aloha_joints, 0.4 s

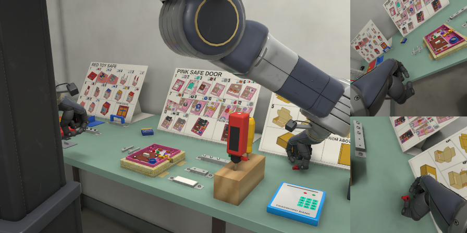R joints 55 62 -81 37 98 -47 -57, 597 -438 6, 0 0 -100, 91 42 0, 14, tips 17 27 106, 17 68 107, 6 44 74, -10 40 66, -21 39 59. L joints -7 4 23 120 14 -90 -23, 422 238 115, 0 0 -100, -98 18 0, 3, tips 18 -33 106, 18 -60 107, 7 -43 74, -10 -40 66, -22 -39 60. Torso joints 621. Base. Camera -384 -294 428, 93 25 -27, 25 -97 -1
[-0.120, 0.073, 0.405, 2.087, 0.249, -1.566, -0.398, 0.04, 0.018, -0.033, 0.106, 0.018, -0.060, 0.107, 0.007, -0.043, 0.074, -0.010, -0.040, 0.066, -0.022, -0.039, 0.060, 0.958, 1.075, -1.422, 0.653, 1.708, -0.826, -1.003, 0.15, 0.017, 0.027, 0.106, 0.017, 0.068, 0.107, 0.006, 0.044, 0.074, -0.010, 0.040, 0.066, -0.021, 0.039, 0.059, 0.621, 0.000, 0.000, 0.000]

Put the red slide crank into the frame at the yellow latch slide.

[-0.120, 0.073, 0.405, 2.087, 0.249, -1.566, -0.398, 0.04, 0.018, -0.033, 0.106, 0.018, -0.060, 0.107, 0.007, -0.043, 0.074, -0.010, -0.040, 0.066, -0.021, -0.039, 0.060, 0.951, 1.070, -1.416, 0.638, 1.711, -0.826, -1.015, 0.15, 0.017, 0.026, 0.106, 0.017, 0.068, 0.107, 0.006, 0.044, 0.074, -0.010, 0.041, 0.065, -0.021, 0.039, 0.059, 0.621, 0.000, 0.000, 0.000]
